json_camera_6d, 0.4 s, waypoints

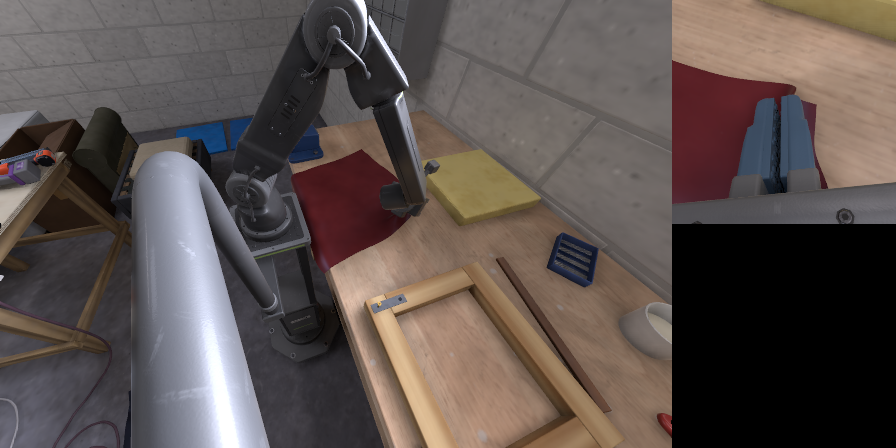R 225 -69 671, 52 -4 85, 74 52 -42, 3. Camera 501, 0 -63 -78
{"arm": {"position": [0.225, -0.069, 0.671], "rotation": [0.431, -0.850, -0.302, 0.739, 0.525, -0.423], "gripper": 0.003}}

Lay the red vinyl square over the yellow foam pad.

{"arm": {"position": [0.292, -0.196, 0.654], "rotation": [0.402, -0.860, -0.314, 0.761, 0.505, -0.407], "gripper": 0.005}}
